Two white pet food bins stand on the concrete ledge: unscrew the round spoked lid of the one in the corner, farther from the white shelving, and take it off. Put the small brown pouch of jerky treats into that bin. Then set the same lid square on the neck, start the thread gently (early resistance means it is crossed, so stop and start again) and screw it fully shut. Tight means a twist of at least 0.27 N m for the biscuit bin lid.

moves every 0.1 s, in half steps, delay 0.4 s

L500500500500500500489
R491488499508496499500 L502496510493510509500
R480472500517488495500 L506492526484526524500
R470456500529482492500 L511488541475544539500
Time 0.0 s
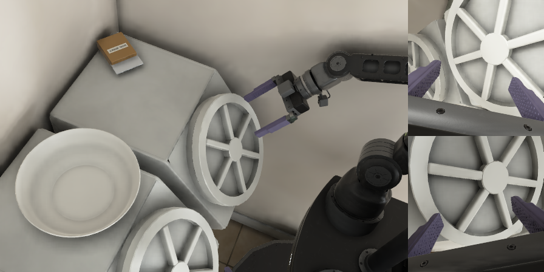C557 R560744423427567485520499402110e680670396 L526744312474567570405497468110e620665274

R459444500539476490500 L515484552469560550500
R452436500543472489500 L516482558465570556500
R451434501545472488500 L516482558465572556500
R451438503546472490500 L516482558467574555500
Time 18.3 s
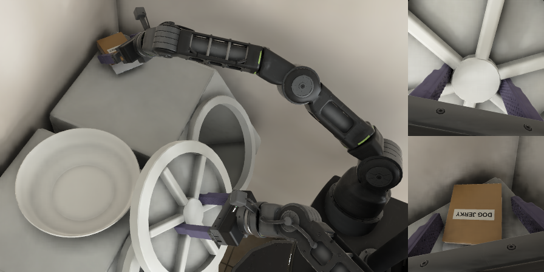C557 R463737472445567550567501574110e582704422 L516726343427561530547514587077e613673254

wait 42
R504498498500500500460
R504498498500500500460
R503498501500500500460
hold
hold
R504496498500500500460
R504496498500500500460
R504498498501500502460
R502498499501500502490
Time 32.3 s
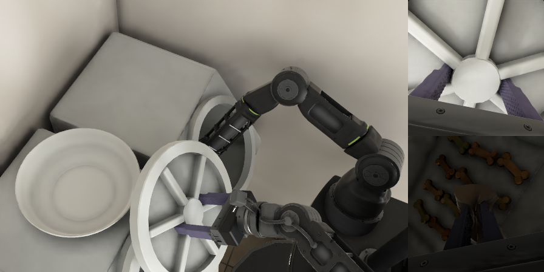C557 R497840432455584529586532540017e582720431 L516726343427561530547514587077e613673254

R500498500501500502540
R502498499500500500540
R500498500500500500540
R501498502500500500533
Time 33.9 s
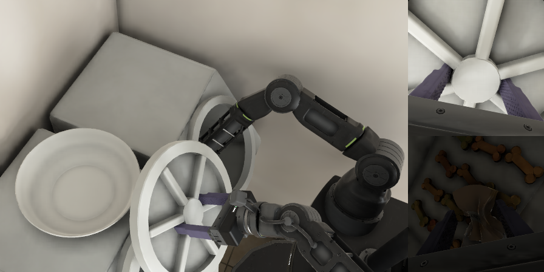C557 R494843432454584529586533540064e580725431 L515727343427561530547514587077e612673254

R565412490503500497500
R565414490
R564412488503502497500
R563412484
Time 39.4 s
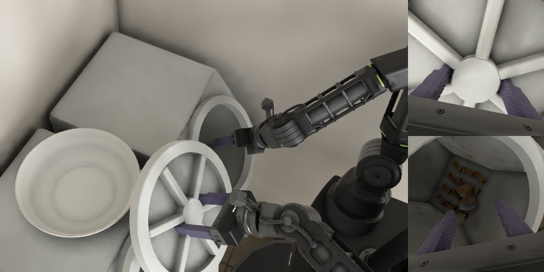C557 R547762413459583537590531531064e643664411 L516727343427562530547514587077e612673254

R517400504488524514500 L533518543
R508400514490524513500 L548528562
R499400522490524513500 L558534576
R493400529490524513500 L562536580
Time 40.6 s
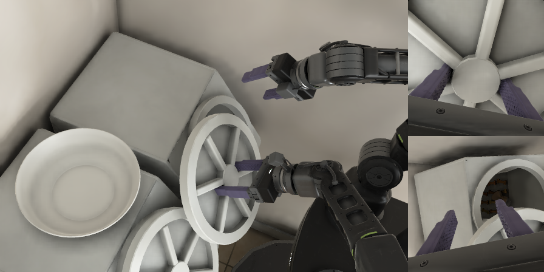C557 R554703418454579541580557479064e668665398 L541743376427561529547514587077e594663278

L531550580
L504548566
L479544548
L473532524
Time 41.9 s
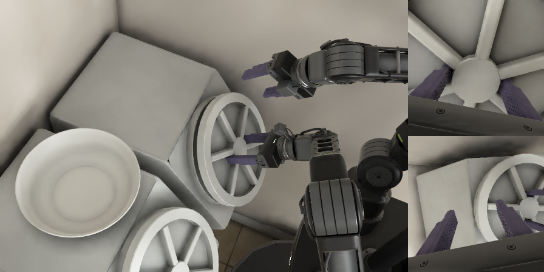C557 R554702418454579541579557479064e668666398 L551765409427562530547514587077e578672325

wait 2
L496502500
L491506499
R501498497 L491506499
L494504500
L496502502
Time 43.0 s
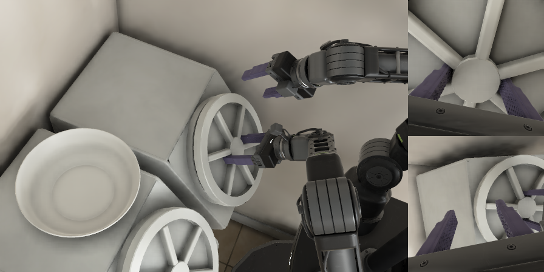C557 R554703418454579541579557479064e668666398 L549766410427561530548514587077e577673326

L497500499491508504500
L497500499485512506500
L497500499482516508500
L497500499478518509500
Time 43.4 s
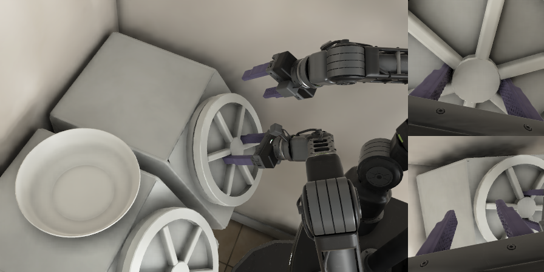C557 R554703418454579541579557479064e668666398 L549766410427561530548514587077e577673326

L497500499476520510500
L497500499474522511500
L497500499476520510500
L499500498485512506500
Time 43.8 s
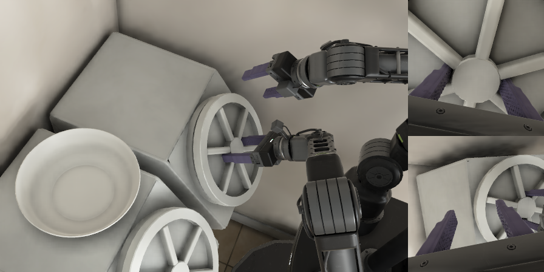C557 R554703418454579541579557479064e668666398 L549766410427561530555527579077e577673326

hold
hold
L497500499480516509500
L497500499458534518500
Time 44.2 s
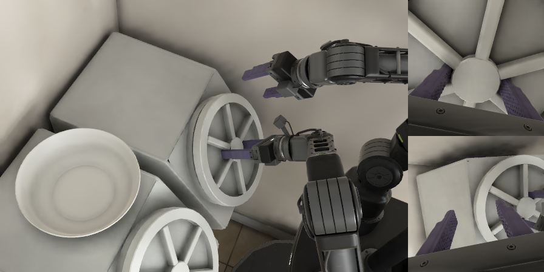C557 R554703418454579541579557479064e668666398 L549766410427561530563545563077e577673326

L497500499446546521500
L497500499438552524500
L497500499435554525500
L497500499435554525500
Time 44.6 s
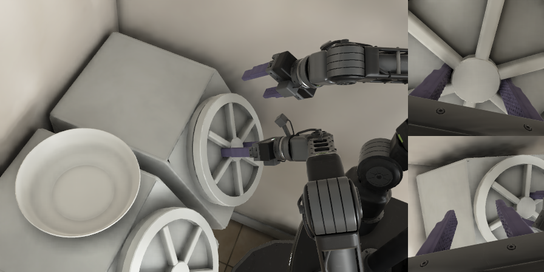C557 R554703418454579541579557479064e668666398 L549766410427561530566551556077e577673326

L497500499437554524500
L497500499435554525500
L497500499435554525500
L497500499435554525500
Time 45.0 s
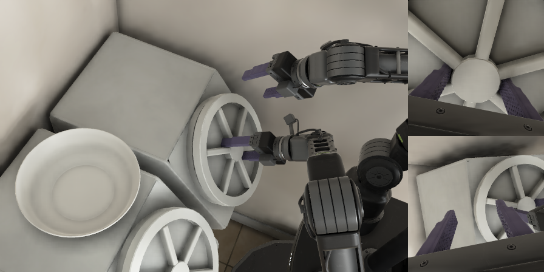C557 R554703418454579541579557479064e668666398 L548767410427561530561578490077e578672327

L497500499435554525500
L497500499435552525500
L499500498435552525500
L499500498437552524500
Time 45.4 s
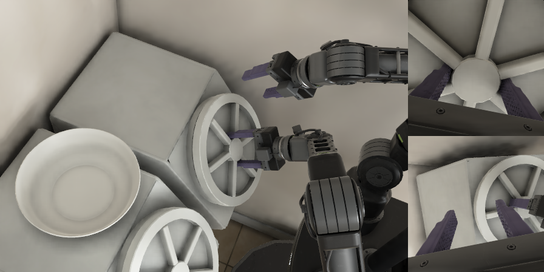C557 R554703418454579541579557479064e668666398 L548767410427561530528567431077e578672327

L499498498447544522500
L499498498456536519500e494502500
L499498498465528515500
L499498498474520511500
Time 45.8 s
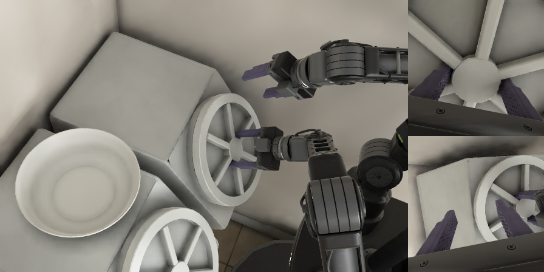C557 R554703418454579541579557479064e668666398 L548767410427561530481525405077e578672327

L499498498480516509500
L499498498483512507500
L499498498485512506500
L499498498485512506500
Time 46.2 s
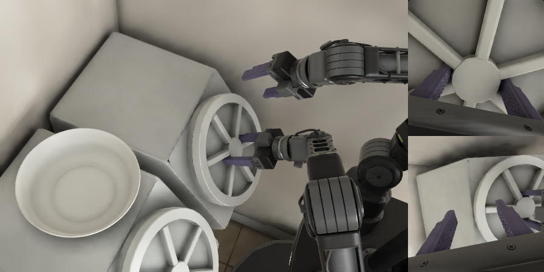C557 R554703418454579541579557479064e668665398 L548767410427561530457494410077e578672327

L499498498485512506500
L501498497500500500500
hold
hold
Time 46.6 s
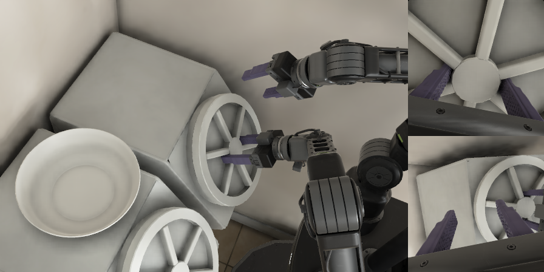C557 R554703418454579541579557479064e668665398 L548767410427561530450482415077e578672327

hold
hold
L501498497500500500522
hold
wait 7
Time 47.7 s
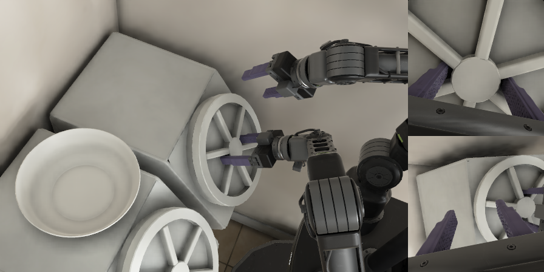C557 R554703418454579541579557479064e668665398 L548767410427561530450482415091e578672327

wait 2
L506496498
L513490495
L520482490
L527474487
L534462483
L539452484
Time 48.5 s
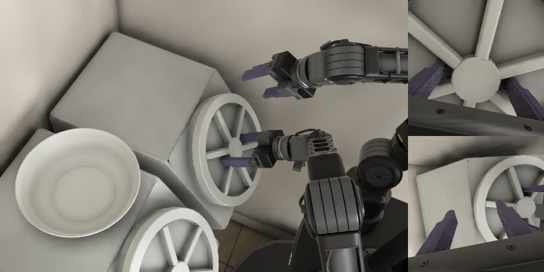C557 R554703418454579541579557479064e668665398 L548767410427561530450482415099e578672326

L534450483
L526458489
L512476493
hold
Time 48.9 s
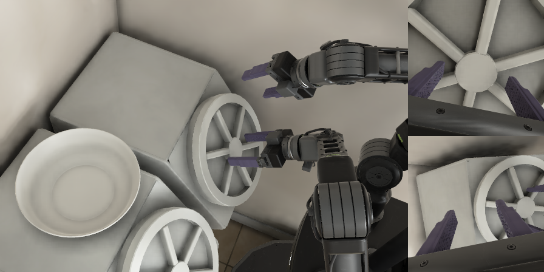C557 R554703418454579541579557479064e668665398 L554761408427561530450482415099e581669323

hold
hold
hold
hold
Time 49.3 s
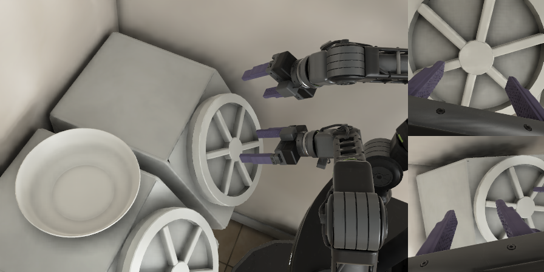C557 R554703418454579541579557479064e668665398 L560752405427561530450482415099e584667317

L498500501
hold
hold
hold
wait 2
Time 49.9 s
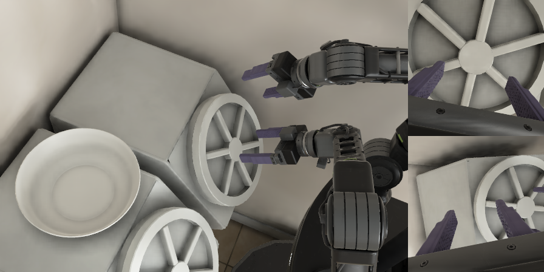C557 R554703418454579541579557479064e668665398 L559753405427561530450482415099e584667318

hold
hold
hold
hold
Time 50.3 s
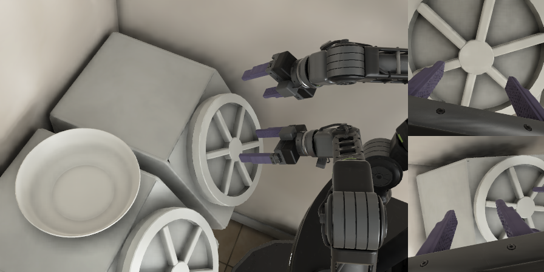C557 R554703418454579541579557479064e668665398 L559753406427561530450482415099e584667318

hold
hold
hold
hold
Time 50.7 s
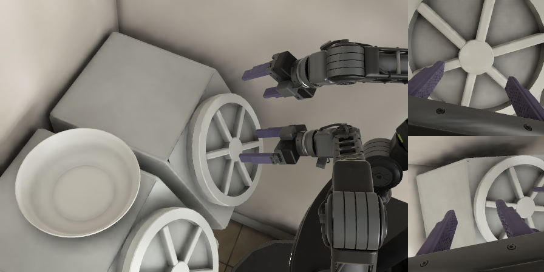C557 R554703418454579541579557479064e668665398 L559753406427561530450482415099e584667318

done
